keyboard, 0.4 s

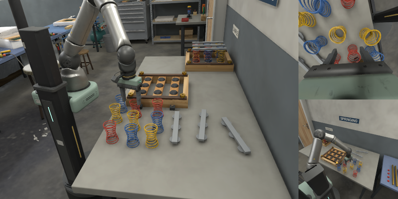R -117 502 913, 0 100 0, -87 0 49, 73. Base. Camera 628, -3 48 88, 100 6 0

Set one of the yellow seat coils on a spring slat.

> d6 f18 s46 q18
